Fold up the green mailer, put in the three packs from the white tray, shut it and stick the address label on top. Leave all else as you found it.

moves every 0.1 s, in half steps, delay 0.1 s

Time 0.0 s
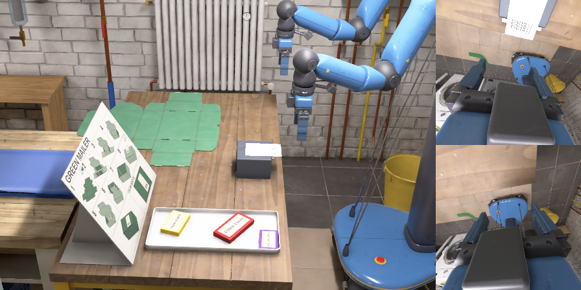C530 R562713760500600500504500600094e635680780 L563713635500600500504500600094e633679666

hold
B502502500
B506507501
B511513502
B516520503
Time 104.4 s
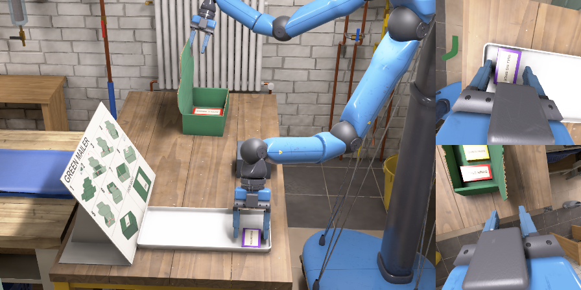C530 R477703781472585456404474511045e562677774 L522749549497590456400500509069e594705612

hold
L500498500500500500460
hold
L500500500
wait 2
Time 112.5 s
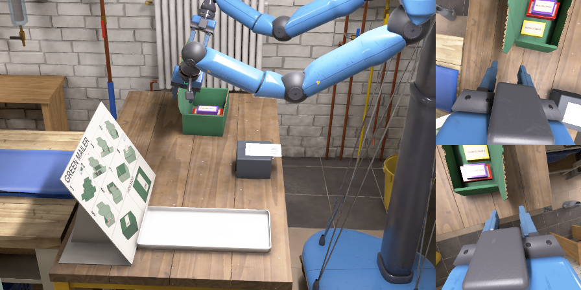C530 R477703781472585456404474511045e562677774 L468703675481585549597525494045e557677640

L492498500
L498498500500500502500
hold
L501500502
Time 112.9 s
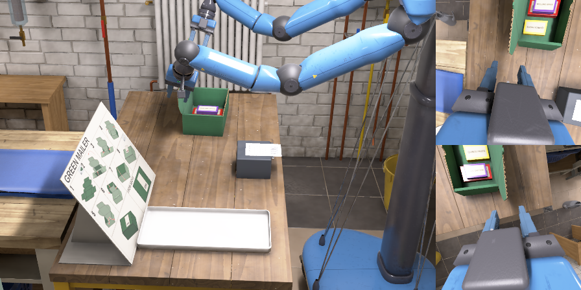C530 R477703781472585456404474511045e562677774 L466703675482585549596526490045e554671640

hold
hold
R500506473 L504508528
R498514446 L508514555500502500500
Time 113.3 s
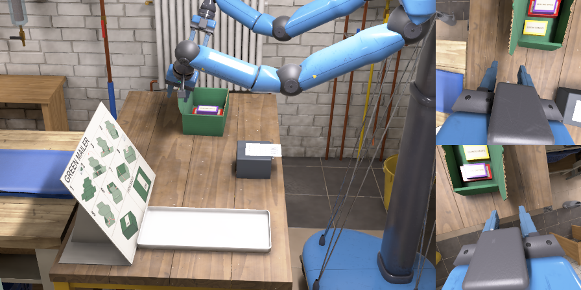C530 R477703779472585456404474511045e563678773 L466703678482585549596526490045e554672641

R496516436 L510516564
R499514442500500500460 L509514558500500500460
R515510462498506500460 L521512536502494500460
R530506486496510499460 L533506510502490500460
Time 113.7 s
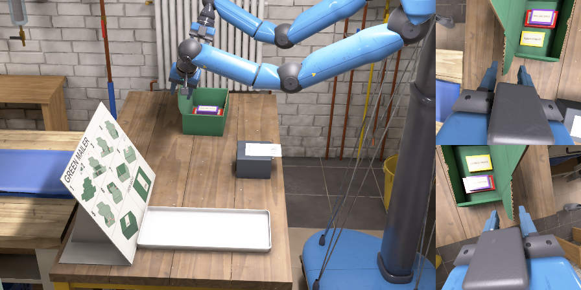C530 R477707767471585457404474513045e565684766 L469707690482585549596526491042e557674647

R530502497496510501500 L530502497502490500460
R519502498498508501460 L519502498502492500473
R513504499498506500500 L515504499502494499500
R511504498496510499500 L512504501504490499500
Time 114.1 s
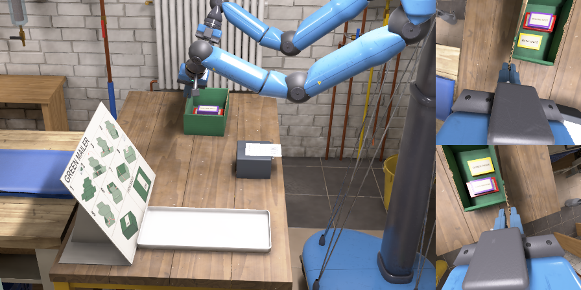C530 R482707767468584457406474520003e570689765 L474707689478584549597526498003e562681646

R518506494492534500500 L516504502510466500500
R525508489485558501500 L524506503515442499500
R528508486481568502500 L531506509519432498500
R527508482481570502500 L530506513519430498500
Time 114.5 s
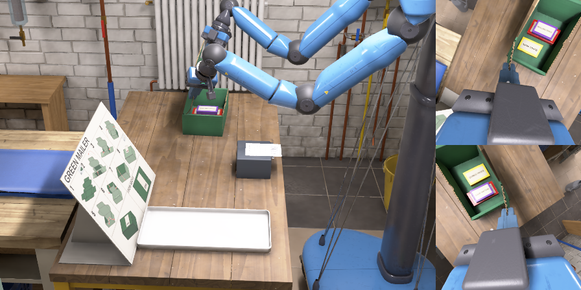C530 R487709765452580464420477556002e581700761 L479709690461579546590523537002e573694647

R523506479481570502500 L527506517519432498500
R518508475481568502500 L522508520519432496500
R512506474482568500500 L519506525519430496500
R511506472481568502500 L516504526519430498500
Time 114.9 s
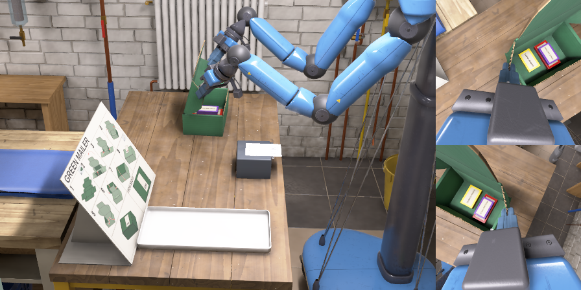C530 R491710760436575484462487591002e594709751 L484710694441575530557513581002e586702651

R507504471481568502500 L514502528519432498500
R505502468481568502500 L510502529519434498500
R500502471481564502500 L505500530517436498500
R498504473483556502500 L504502526517444498500
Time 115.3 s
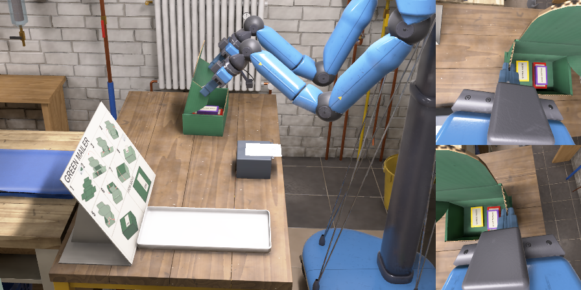C530 R492710753433573509514500599002e598711743 L486710700432573506509500600002e589701660

R510516484488532507500 L515514516514468503500
R524532493494506515500 L526530502509492512500
R533548499502492527500 L532546493504508528500
R533554501509488541500 L531552491500512543500
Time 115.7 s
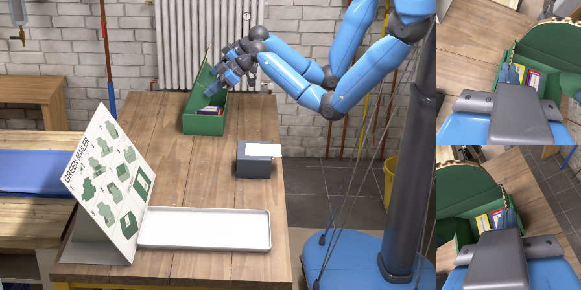C530 R496715751423563515524507597003e612715741 L491715702422562502498493600003e598706657

R526556504512490548500 L525556491499510549500
R519554505514492546500 L516554491497508549500
R516548504511494540514 L513546495496508542514
R510528502505496522500 L509528498499506522500
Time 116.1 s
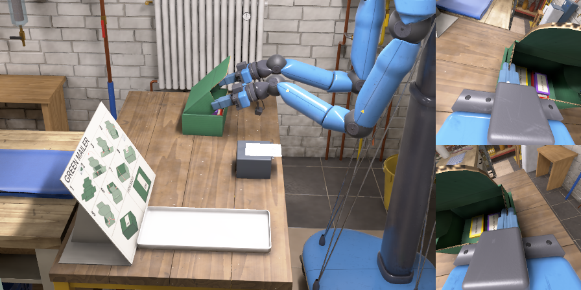C530 R501725752405530513515504599002e635717741 L495725700405529507507496600002e614714647

hold
hold
hold
R500500500
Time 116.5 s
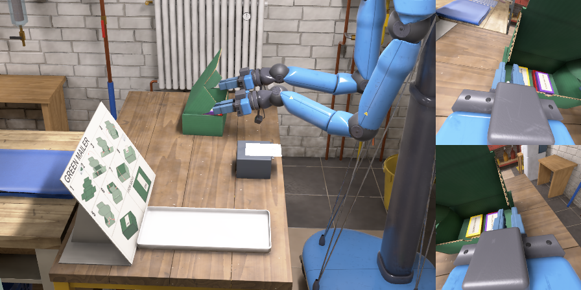C530 R501727752405528513515504599016e637717741 L495727700404527509508496600016e615714646

L500500500
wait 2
R527492498502498500500 L528492496498502500500
R552484498498498500529 L552484489492502498540
R545480508474506496500 L542476469470502489540
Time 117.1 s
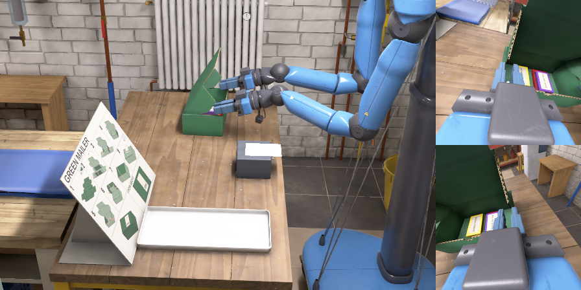C530 R505726752405528512514504599016e642716740 L499726699405528509508497600016e619715644

R524478522450514493500 L520472447447504480540
R510478529439516490500 L505472442438508473540
R505478530433516489500 L496470448438514467540
R507476530430516490500 L493464451437522463535
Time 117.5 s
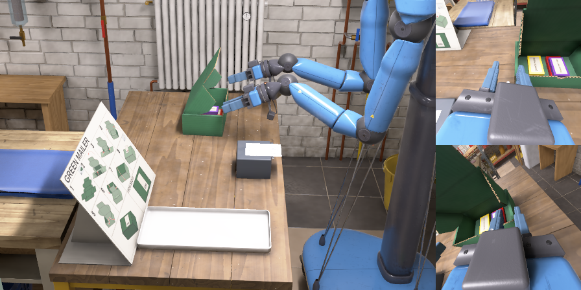C530 R511721756408538509524540589041e641716739 L504720688411545500516533593054e617715644

R507470530427512489500 L489458460439534461500
R503462530422510490500 L483448476442546460500
R495454523419504487500 L476446488444556458500
R480446514414492480500 L472448498446566457500
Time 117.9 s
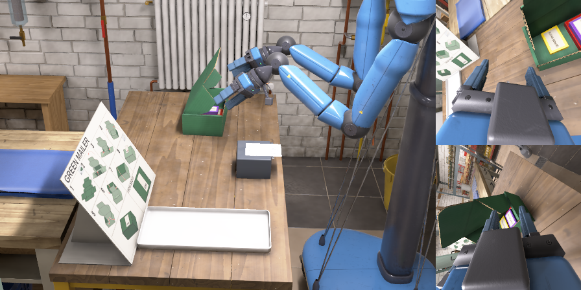C530 R512713762411545492536579550045e630717741 L501710681427568498554560560082e601709650

R469444503416482474500 L472452504453572456500
R466446494419470469500 L474452506459578456500
R470448489425462462500 L481462504469566464500
R474446488432456456500 L494480501486532482500
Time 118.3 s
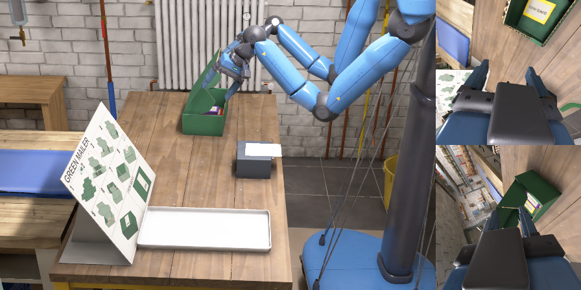C530 R506701763427544448550586502045e605712757 L495699682453588505588547499082e578696656

R478450487437452453500
R484452488441452452500 L502498499500500500500
R490460491456460461500 L500498500
R495478497476478478500
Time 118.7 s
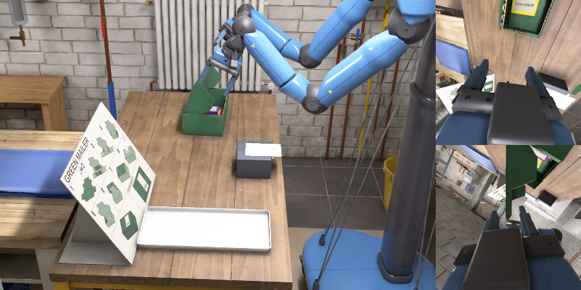C530 R501692760461532414577563489045e587700770 L495698682458591505590542490082e577695656

R499494498
hold
R502500499500500500500
hold
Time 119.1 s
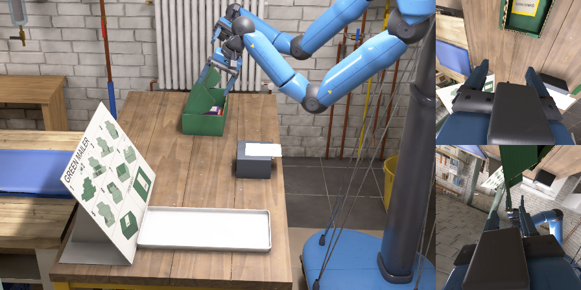C530 R501689760473526407583554491045e581696773 L495698682458591505590542490082e577694656

hold
R495500485500500498500
R495502468501498496500
R497500460
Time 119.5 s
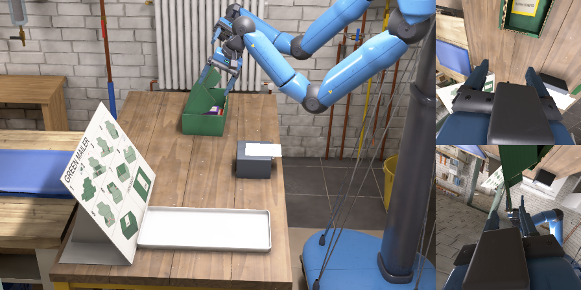C530 R500689759474526407584554491045e581696772 L495698682458591505590542490082e577694656

R497498460
R496498462
R498500465498500500500
R499500479
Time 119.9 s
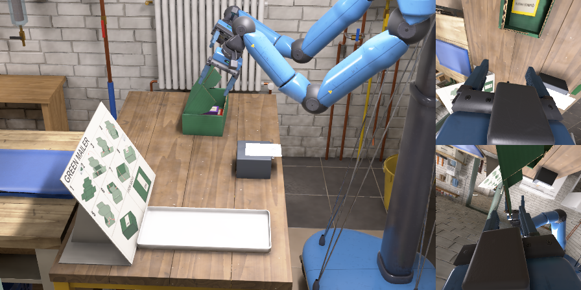C530 R499689749475526407585553492045e581698767 L495698682458591505590542490082e577694656

hold
hold
R500498500500500500460
R500498500500500500460
R502498500500500500460
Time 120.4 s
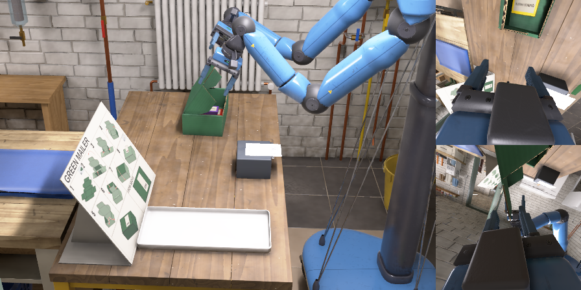C530 R499689747475526407585552491045e581698767 L495698682458591505590542490082e577694656

hold
R500500500
R500500498500500500470
hold
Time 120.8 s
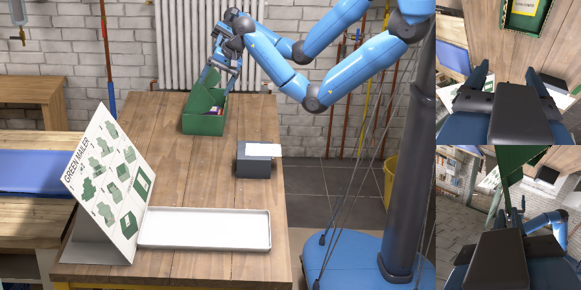C530 R499689747475526407585552491003e582698767 L495698682458591505590542490082e577694656

hold
hold
hold
hold
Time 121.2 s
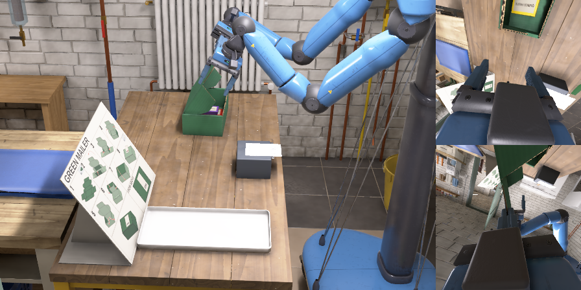C530 R499689747474526407585552491002e582698767 L495698682458591505590542490082e577694656

hold
R517512498504500534500
R531528497507500567500
R536538496508500580500
R533540497510502582500
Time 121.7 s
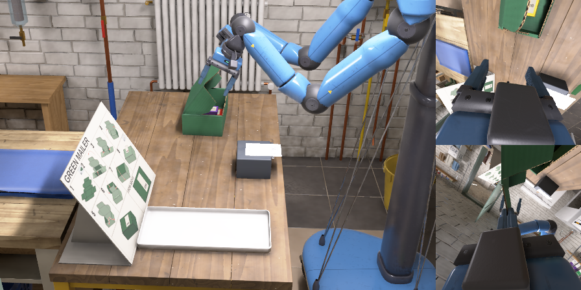C530 R505694747466517407557582494002e592705763 L495698682458591505590542490082e577694656

R527546498509502584500
R521550499509500584500 L500500508
R515552499511502585500 L506496546499500498500
R509554498511502587500 L510492589499500494500
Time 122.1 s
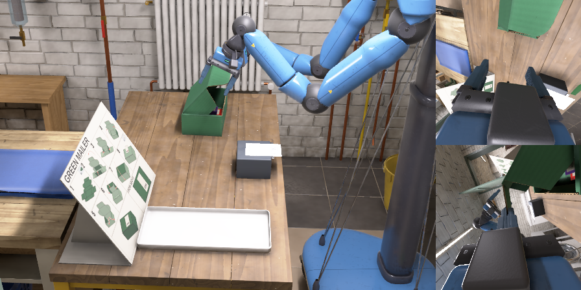C530 R510705746460499408497600500002e601710759 L495697686459591505590541490082e577693658

R502552500509500586500 L512494607500500492500
R498550501509500584500 L512498607498500489500
R492544500511502578500 L509510586498500483500
R485538501510502572500 L506522565499500479500
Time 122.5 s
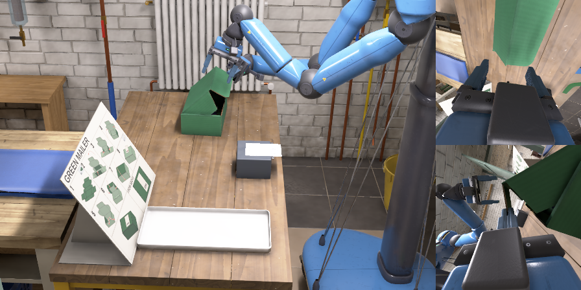C530 R509716746466480408439579505002e596708761 L498698709468595503594533490082e574685670

R488530499509502558500 L506530553500500475500
R494514499505500530500 L507534549499500471500
R504500499501500496500 L508534547497500470500
R517488498498500465500 L508532547499500471500
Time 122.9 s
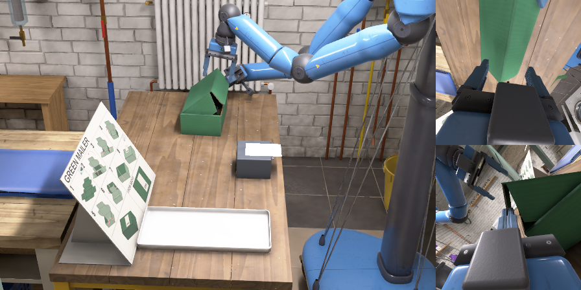C530 R508720746471476407423563508002e589704764 L499706720488599501599512490082e568673677

R525480498496500446500 L507532539500500475500
R525474498494500435500 L504530519499500487500
R519474498495500441514 L497526503
R511486498497500469500 L496514499
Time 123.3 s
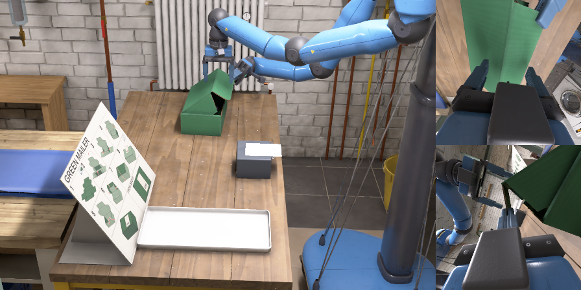C530 R512715746462488408458591505002e602711758 L500712726500600500599500490082e565664681

R504496499
R502500500500498500500
hold
hold
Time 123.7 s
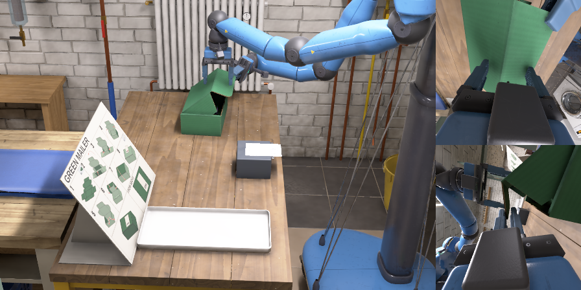C530 R513715746462488408462592504016e603711758 L499713725500600500599500490082e565664680

R502498511
R504496538499500496500
R500500555512500501540
R483512547544498523540
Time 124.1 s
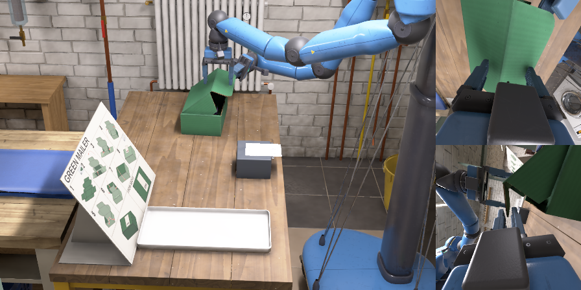C530 R513714753462492408462592508030e601709762 L499713725500600500599500490082e565664680

R465520535569492540540
R458524531578486545500
R459526527580480545500
R456528523578470543500
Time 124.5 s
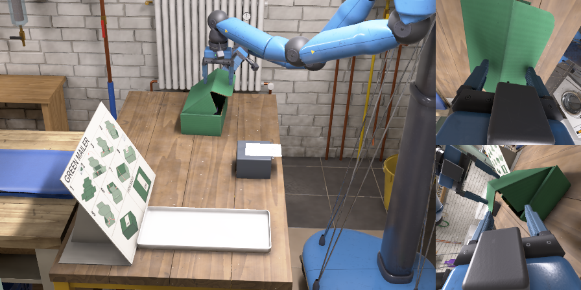C530 R505720760467532411433558546070e590703768 L499713726500600500599500490082e565664680

R456528514575462538500
R457528498570452533500
R462528485565444529500
R468526478560438524500
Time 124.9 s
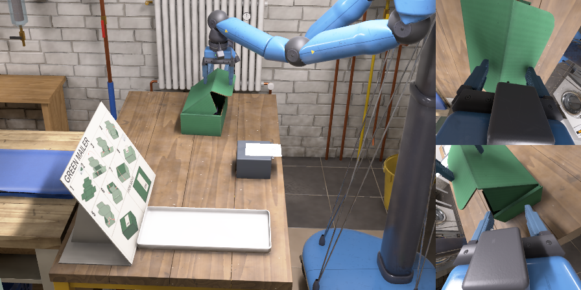C530 R495726761483569429407513535070e577695767 L499713726500600500599500490082e565664680

R474522478550446516500
R487512487527470508500
R497504497510490502500
hold
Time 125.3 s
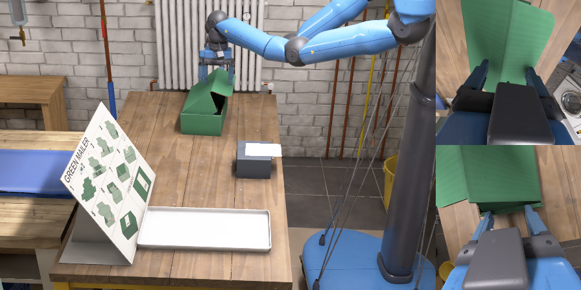C530 R492729758494583445401500511070e570690763 L499713725500600500599500490082e565664680

R500498500500500500500
R500500500
hold
R500502500506500499500
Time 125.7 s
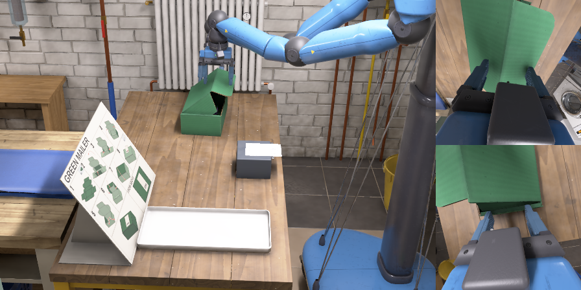C530 R492729758494583445401500510070e570690763 L499713725500600500599500490082e565664680

R497510503521502499500
R497518503525504498500
R498520501515502499500
R500518500 L496504501501500504500
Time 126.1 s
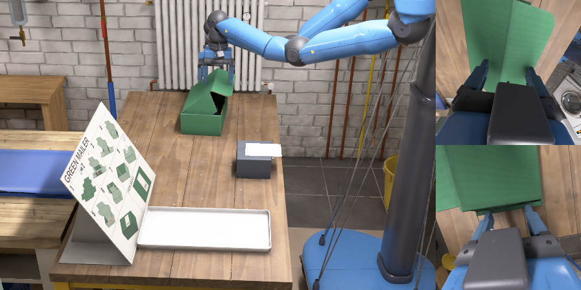C530 R491732758494590456401500512070e570691760 L499713725500600500599500490082e565664680

R500516500502500500500 L487514503503502515500
L478522505502504519500
L468528505501502506500
L464528506
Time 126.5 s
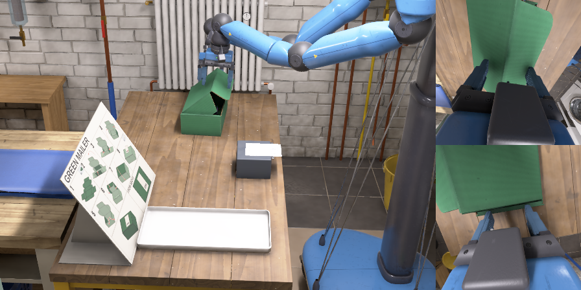C530 R491732758495590456401500512069e569691760 L496717726492600501599508488083e566666680

L466520504
L472516504501500504500
L472512504502500511500
L479514503501500513500
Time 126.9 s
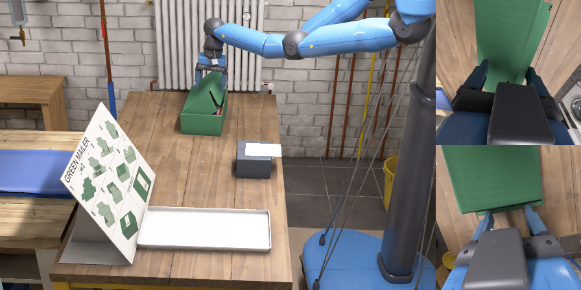C530 R491732758495590456401500512069e569691760 L490720727489599502599511488083e562659681

L493524503
L504532501501500506500
L508530500500500516500
L512524501502500525500
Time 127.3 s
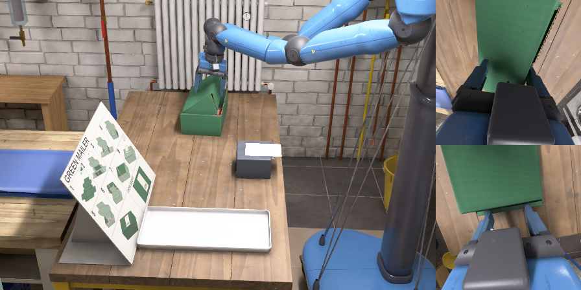C530 R491732758495590456401500512069e569691760 L491724727481598502598519489083e567669679

L521514499502500519500
L534498496499500496497
L542496497497500479507
L535514498
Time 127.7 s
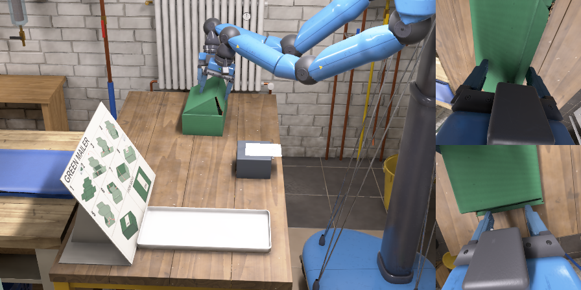C530 R491732758495590456401500512070e569690760 L497724726479598503597521490085e573678677

L525528500
L518534500499502496500
L512530501
L506528501
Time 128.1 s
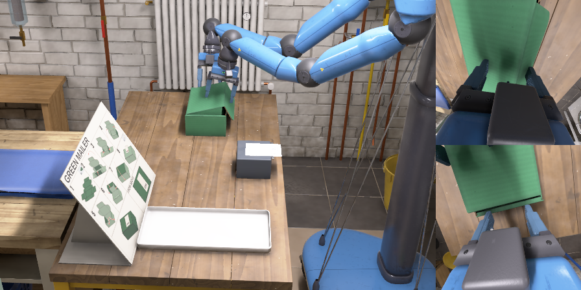C530 R491732758495590456401501512070e569690760 L501730725481598503598519489083e575681676

L504524501
L502520500
R500510502498500501500 L502504500
R498494501491500504500 L502466500
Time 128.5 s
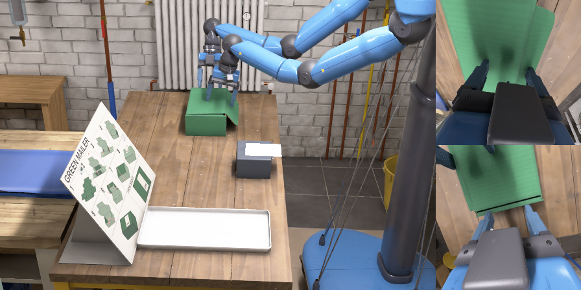C530 R491732758495589455401501512069e569690761 L501732725481598502598519489082e575682676

R498480500485500505500 L500440502
R500470500483500504500 L500458502
R502470500485500503500
R502482499491500502500 L502498499
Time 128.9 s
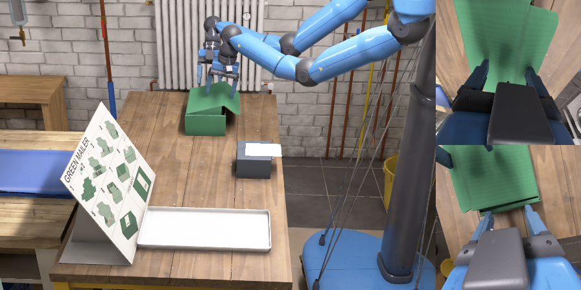C530 R491727759493583445401500512070e569690764 L501724726483598502598518489081e574681677

R500492498496500501500
hold
hold
hold
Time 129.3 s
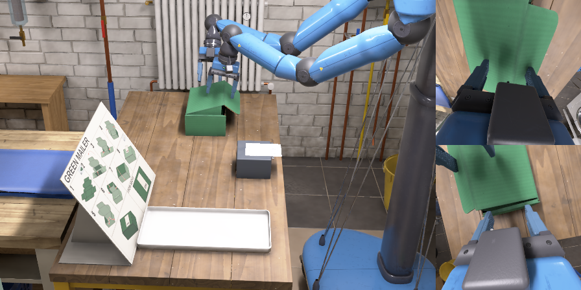C530 R491726758493582443401500512070e569689764 L501724726483598502598517489082e574680677

hold
R500474500 L499458494
R503454503496502499460 L500418484501500504500
R517460524477514495500 L498422454502498511500
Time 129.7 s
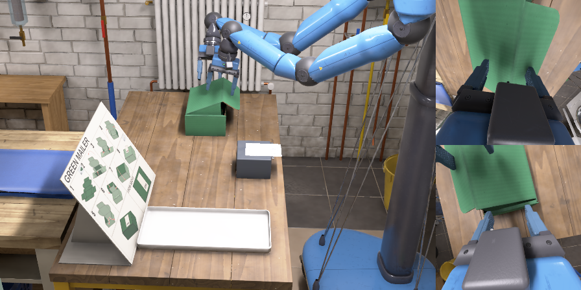C530 R491721759493581442401500513070e569689764 L501715724481598503598519489081e574680677

R533478545458528488500 L497446425501496515500
R543492547448534484500 L496460409500494516500
R545502537445530481500 L495466405500494516500
R548514515444524477500 L494470400500494518500
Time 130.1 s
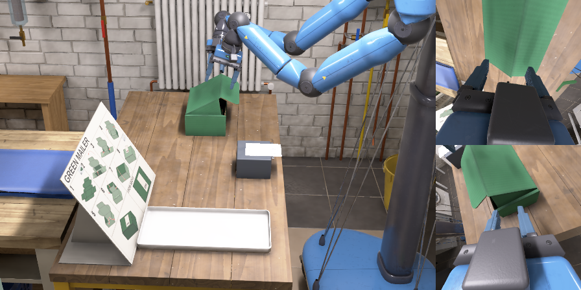C530 R500719768485557419407520531030e576692774 L500705706469595503595531492081e577689668

R546522496442520474500 L492470400500494518500
R541526483443516470500 L494470400500496518500
R537524480446512469500 L495470408500496518500
R534522479446512469500 L497482444
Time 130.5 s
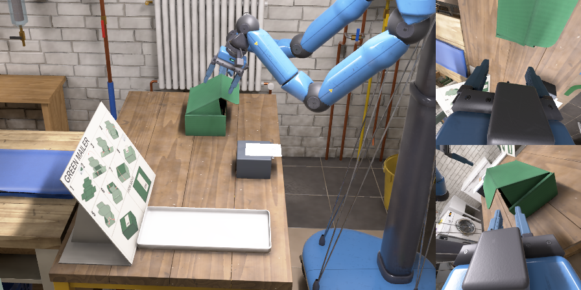C530 R509724765482522404419552527030e583695776 L498698684456590502590544496081e580696657

R532524479444512468500
R529524482446510469500 L500500500
R525520487453508471500
R516512491472506481500
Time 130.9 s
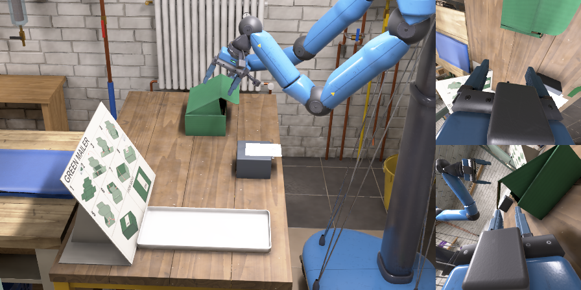C530 R515729761475487404436577506030e585697775 L498697682455589502589545496081e580697656

R508504494487502493500
hold
R500498498500500500500
R500500500
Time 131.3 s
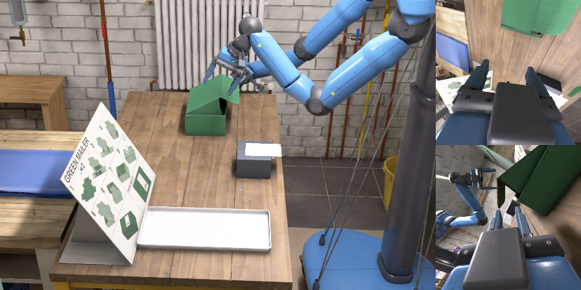C530 R516729760473482405439579502030e586698775 L498697682455589502589545496081e580697656

hold
hold
R496478489501500488500
R491456477500498473500
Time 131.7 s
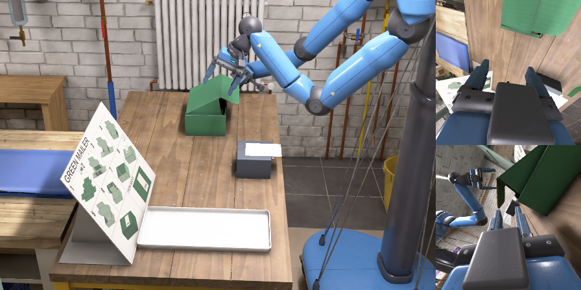C530 R515728760473484405442581503030e588700773 L498697682455589502589545496081e580697656

R492448472499498471500
R495462468498500481500
R498484465498500491500
R498498463
